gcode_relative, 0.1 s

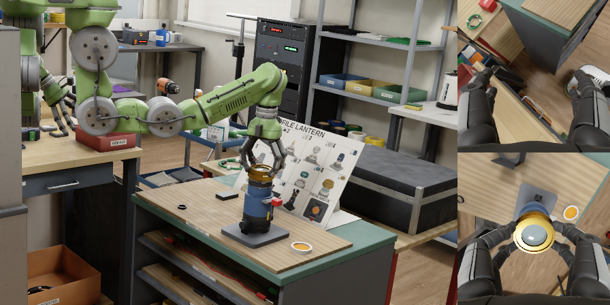R 509 -394 218, 0 -1 -100, 36 -93 1, 52, tips 19 -33 146, 18 36 146, -18 35 146, -18 -34 146. L 339 348 201, 52 -37 -77, -76 -62 -22, 126, tips 18 74 147, 18 -74 147, -18 -74 147, -18 74 147. Base. Camera -702 -1548 744, 66 70 -28, 74 -66 8

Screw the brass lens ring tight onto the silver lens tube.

T1 G91 G1 X0.2 Y-0.1 Z2.8 A0.0 B0.0 C0.0 S37.5
T1 M100 (thumb) -0.4 -0.8 0.9
T1 M100 (index) 0.0 1.0 1.1
T1 M100 (middle) 0.0 0.0 1.0
T1 M100 (ring) 0.0 -1.0 1.0
